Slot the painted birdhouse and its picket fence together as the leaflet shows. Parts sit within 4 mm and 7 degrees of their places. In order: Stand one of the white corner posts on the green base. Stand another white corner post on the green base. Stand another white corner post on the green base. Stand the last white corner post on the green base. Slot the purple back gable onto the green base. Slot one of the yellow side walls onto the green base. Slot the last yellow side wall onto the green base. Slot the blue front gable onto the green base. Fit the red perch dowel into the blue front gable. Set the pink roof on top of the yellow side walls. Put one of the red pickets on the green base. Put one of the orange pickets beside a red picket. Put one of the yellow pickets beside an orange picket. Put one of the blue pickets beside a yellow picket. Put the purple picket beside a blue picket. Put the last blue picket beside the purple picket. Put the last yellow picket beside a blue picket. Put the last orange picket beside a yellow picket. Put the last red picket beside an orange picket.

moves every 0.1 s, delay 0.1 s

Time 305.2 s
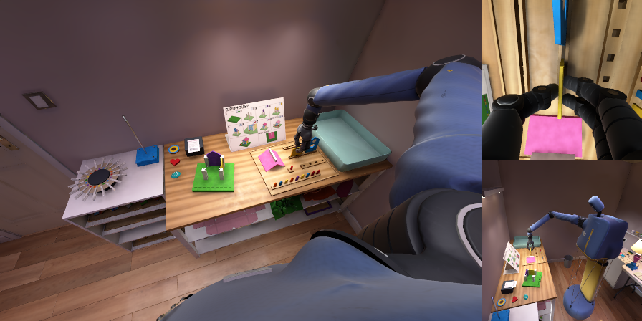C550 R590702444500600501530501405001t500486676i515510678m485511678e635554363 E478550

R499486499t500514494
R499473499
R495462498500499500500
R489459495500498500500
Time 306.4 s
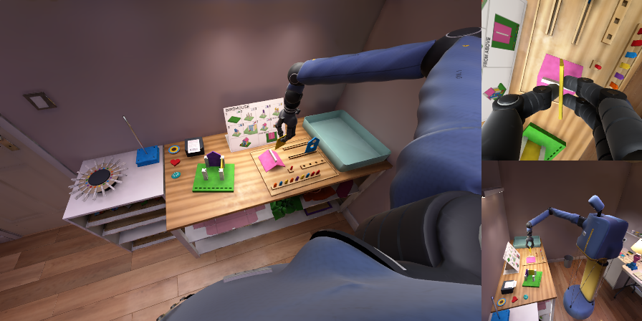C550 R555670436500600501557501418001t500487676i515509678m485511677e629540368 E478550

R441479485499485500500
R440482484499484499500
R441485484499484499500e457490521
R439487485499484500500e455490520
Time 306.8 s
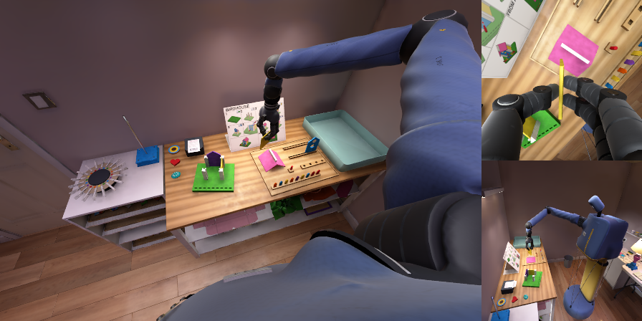C550 R530661430501600501575500434001t500487676i515509678m485511677e614534377 E478550

R439490485499485500500e454494519
R439492484500485500500e454495517
R439495484500484500500
R438498484499484500500
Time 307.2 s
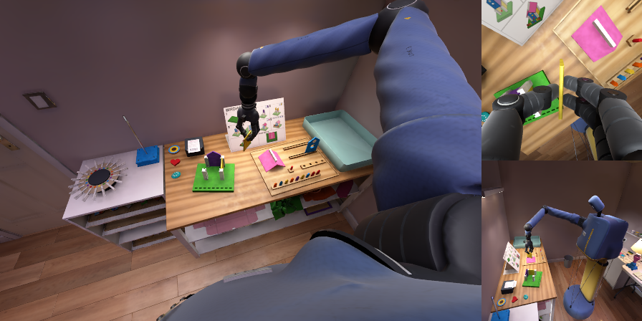C550 R503658424502600500588498453001t500487676i515509678m485511677e594530385 E478550

R438500484499485500500
R438502484500485500500e445501511
R440503484500485500500e445499508
R439504485500485500500
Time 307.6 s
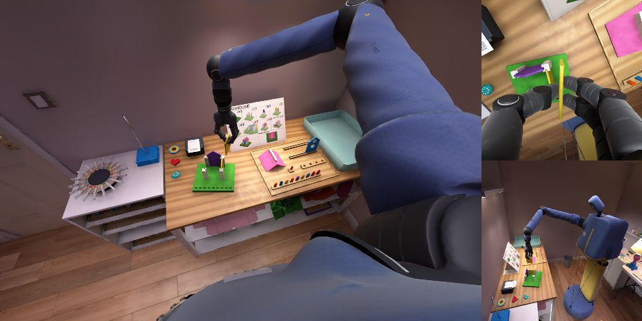C550 R477658417503600499597497475001t500487676i515509678m485511677e571529391 E478550

R442510485501485500500
R447516486501487500500
R461524489500491500500
R477526494
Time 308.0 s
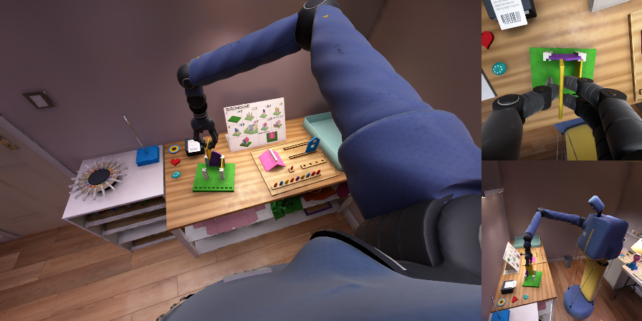C550 R452663412504600500600496497001t500487676i515509678m485511677e546531393 E478550

R491523497
R498515498501500501500
R500506498
hold
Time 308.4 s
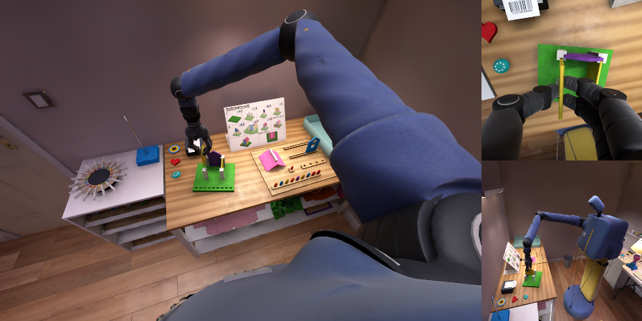C550 R446673410504600500600496500001t500487676i515509678m485511677e539538393 E478550

R499498499
hold
hold
R500503498500502501500
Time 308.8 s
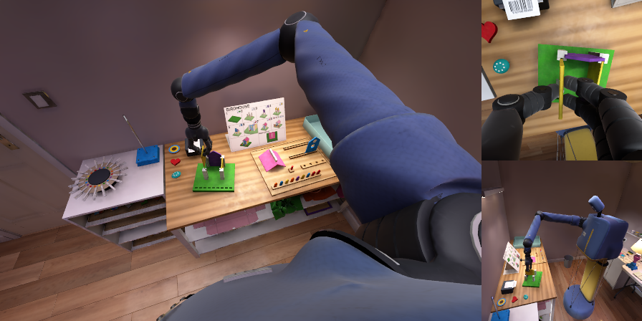C550 R446673410503600500600497500001t500487676i515509678m485511677e539538393 E478550

R501506497500504501500
R501505497500503501500
hold
R499501498
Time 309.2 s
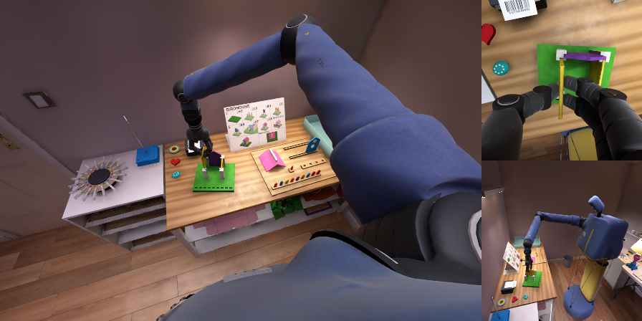C550 R446675410502600500600498496001t500487676i515509678m485511677e541540394 E478550

R499501498
R500502499
R500502499
hold
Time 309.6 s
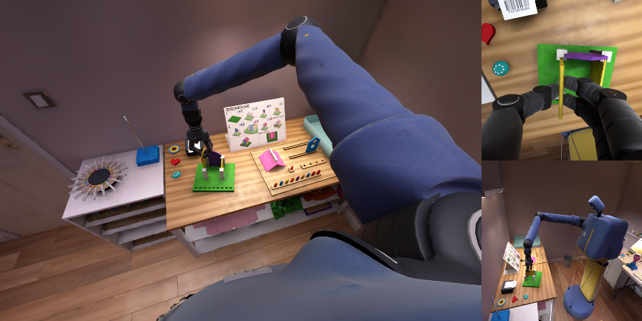C550 R446676410502600500600498496001t500487676i515509678m485511677e541541394 E478550

hold
hold
R499509499e495507500
R499521499e492513500
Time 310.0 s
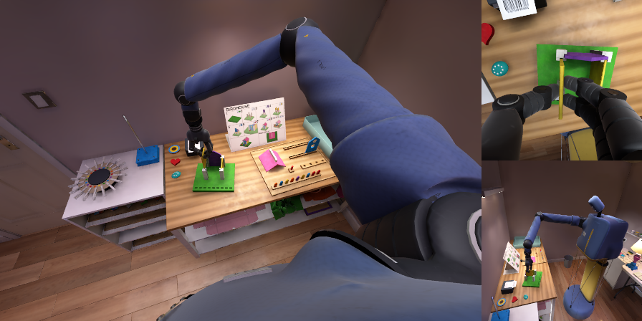C550 R446677410502600500600498496001t500487676i515509678m485511677e541541394 E478550

R499528498
R500528499
R500529499
R500527499
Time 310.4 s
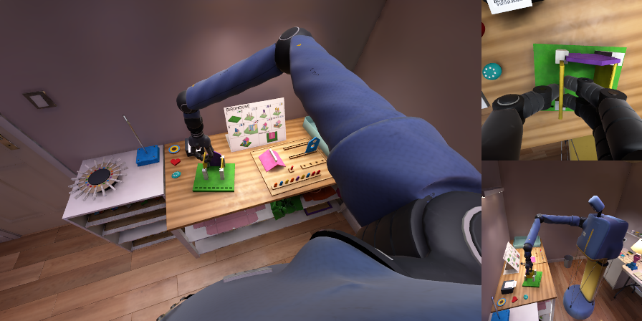C550 R446689410502600500600498497001t500487676i515509678m485511677e538548394 E478550

R500520499
R499512498t500511495i500492497m500492497
R499505498t500504499i500497499m500497499
Rt500499500i500501500m500501500
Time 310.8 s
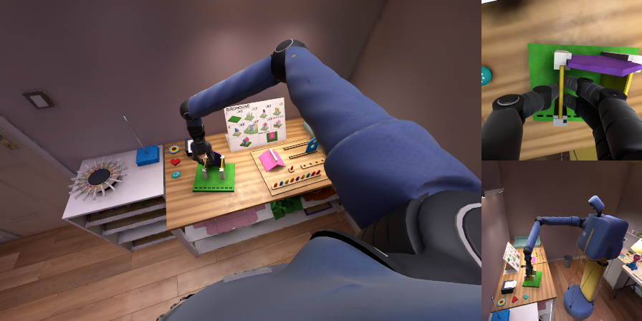C550 R446698410502600500600498496001t500487676i515510678m485511677e536554393 E478550

R500499499t500498500i500502500m500502500
Rt500497500i500503500m500503500
Rt500496500i500504500m500504500
Rt500494500i500508500m500506500
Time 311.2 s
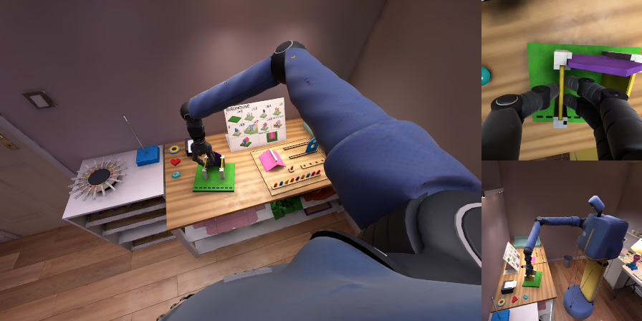C550 R446699410502600500600498496006t500484676i515512678m485513678e536555394 E478550

Rt500496500
hold
Ri500502500m500502500
hold
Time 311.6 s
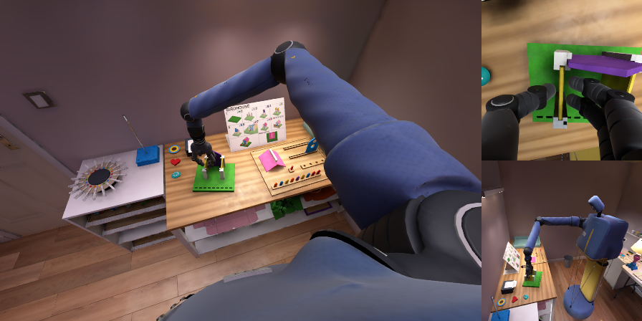C550 R446699410502600500600498496017t500479676i515519678m485518678e536555393 E478550

hold
R499486499
R501472499
R509461501500501500500
R521458504500503499500
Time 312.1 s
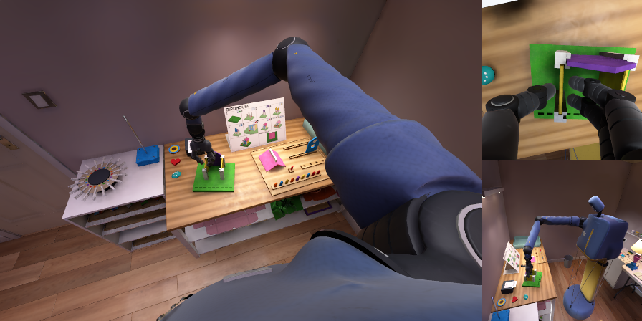C550 R446693410501600500600499496018t500479676i515519678m485519678e538551393 E478550

R539464509500507499500e539476501
R553471513500510500500e549480499
R560479515499513500500e555487497
R562483515499514499500e556493495
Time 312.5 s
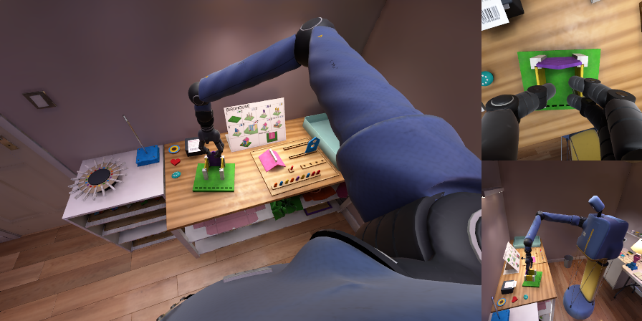C550 R462678414502600501599499487018t500479677i515519678m485519678e555540394 E478550

R561484515499514499500
R561485515499514499500
R561487515500514499500
R562487515500514499500e550495486
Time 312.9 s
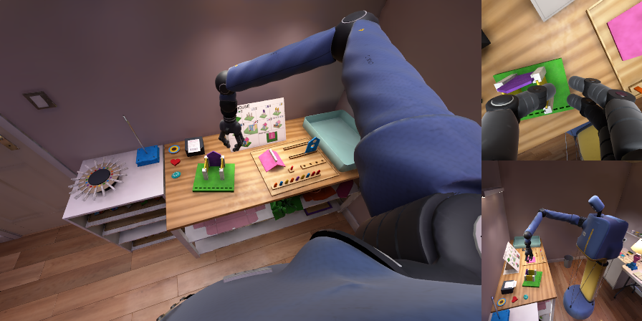C550 R488672421502600499594498467018t500479676i515519678m485519678e579537390 E478550

R562488515499514499500e546495485
R562490516499514499500e544498484
R563493516500515498500
R563496515500515498500
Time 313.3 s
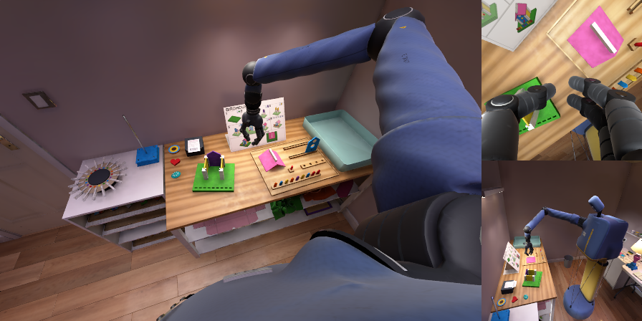C550 R516667428502600498585497447018t500479677i515519678m485519678e601535383 E478550

R562498515500514499500
R563499516500514499500e535504482
R563502516500514499500e531505483
R562503516500514499500e527506484
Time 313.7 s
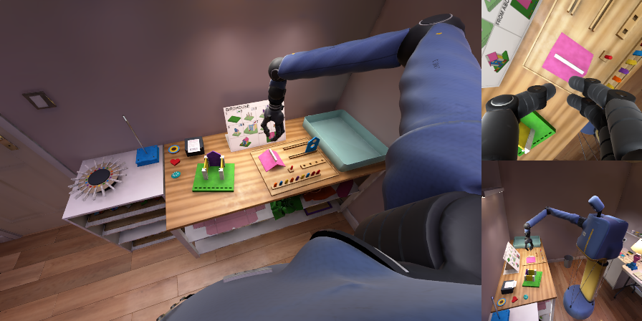C550 R544667436503600497571496430018t500479677i515519678m485519678e619536374 E478550

R562506515500514499500e524508485
R562507515500514499500e522510486
R562508515500514499500e518509488
R562509515500514499500
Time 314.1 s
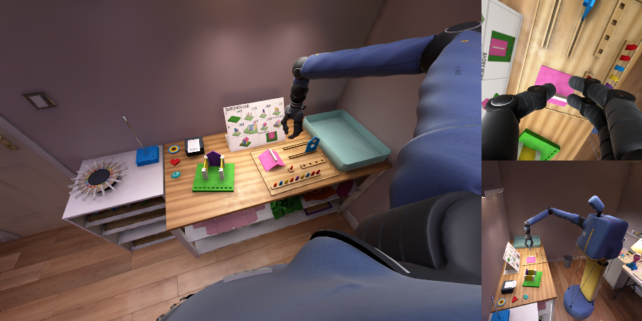C550 R571670443502600496554495416018t500479677i515519678m485519678e630539367 E478550

R561510516500513499500
R561510515500512499500
R559510514501509499500
R552509513501506499500e502507500
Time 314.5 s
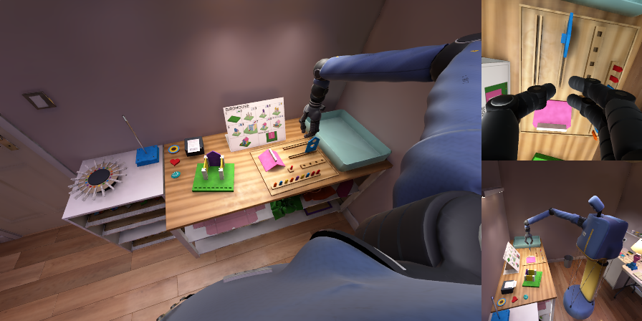C550 R598675450501600494537494407018t500479677i515519678m485519678e636543363 E478550

R536511508501504499500
R518512504
R507508501
hold
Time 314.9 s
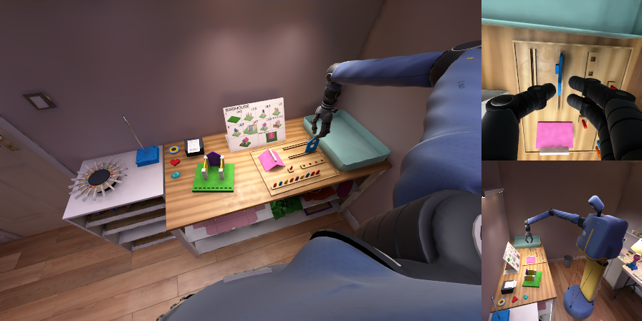C550 R615681454501600494530494405018t500479677i515519678m485519678e637546362 E478550

hold
R499498498500500500500
hold
hold
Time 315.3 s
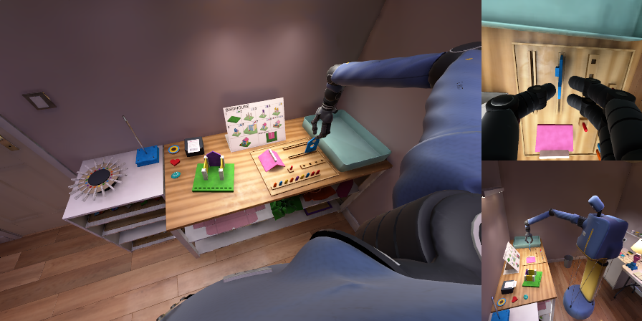C550 R616682455502600495530494405018t500479677i515519678m485519678e637547362 E478550

hold
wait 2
R499497498
hold
hold
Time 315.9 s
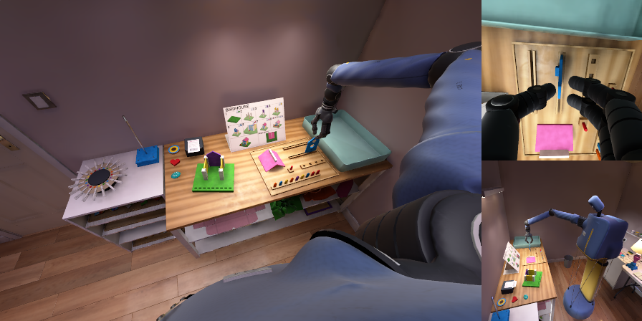C550 R616682454502600495531494405018t500479677i515519678m485519678e637547362 E478550

R499498499
hold
R499502499
R499508499e494514505
R499513499e493517506
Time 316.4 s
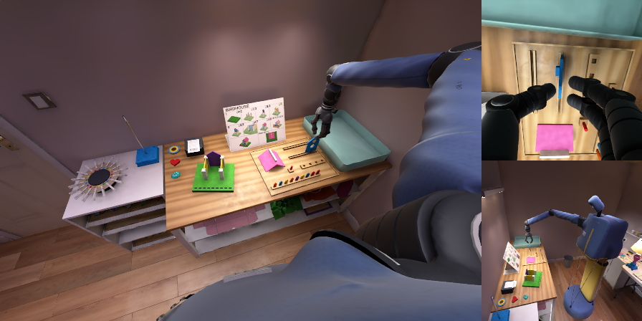C550 R616682455502600495531494405018t500479677i515519678m485519678e637547362 E478550

R500515498e490516507
R499515499500500500500e490514508
R499515498e491512508
R499509498
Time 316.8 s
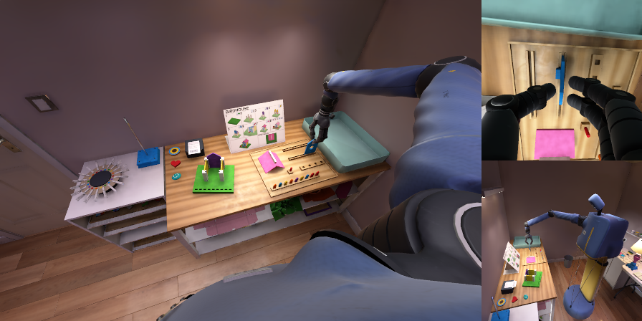C550 R615692455502600494530494405018t500479676i515519678m485519678e635555364 E478550

R499500499
hold
hold
Rt500505500i500495500m500496500
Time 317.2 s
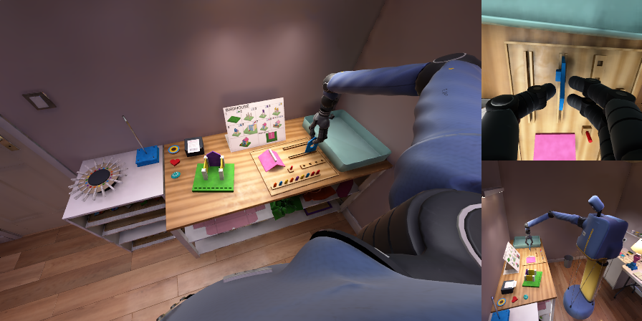C550 R615692455502600494530494405018t500479676i515519678m485519678e635553364 E478550

hold
Rt500505500i500495500m500496500
Rt500505500i500494500m500495500
Rt500505500i500495500
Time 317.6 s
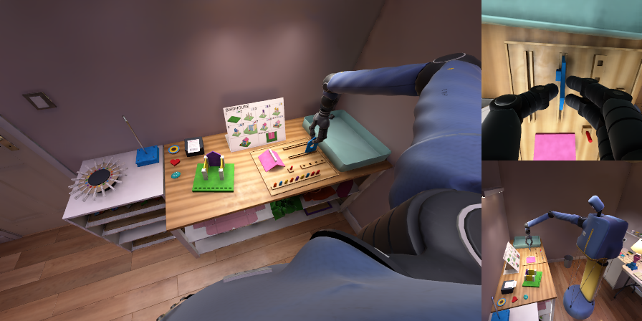C550 R615692455502600494530494405009t500484676i515515678m485516678e635554364 E478550

Rt500505500i500494500m500495500
Rt500499500i500499499m500495500
Rt500503498i500496498m500498499
Rt500509495i500493496m500495497
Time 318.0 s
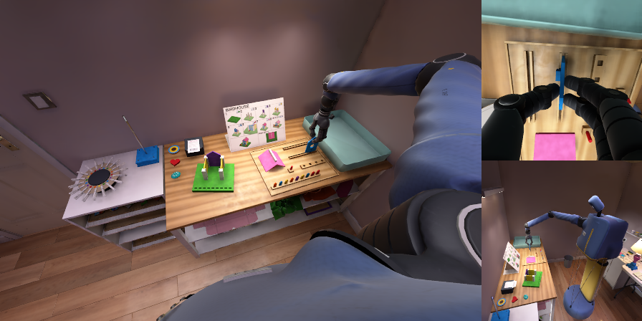C550 R615692455502600494530494405004t500486677i515512679m485512679e635553364 E478550

Rt500516493i500489496m500492496
Ri500489496m500491496
hold
hold
